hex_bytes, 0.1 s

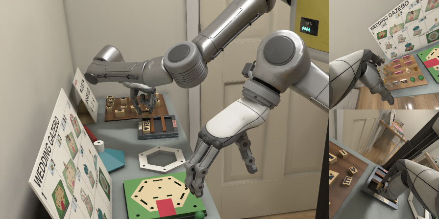R -97 531 1236, 0 100 1, 100 0 4, 9, tips 16 33 134, 16 69 135, 7 49 67, -11 47 60. L 85 379 574, 0 100 0, 91 0 41, 104, tips 9 10 133, 25 -112 135, 6 -113 135, -11 -113 131. Base. Camera 596, -2 39 92, 100 5 0

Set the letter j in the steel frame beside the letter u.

80680780B7FD7D6800FFF800800800800800800800800800800800800800800800800800800000800800800800800800800800800800800800800800800
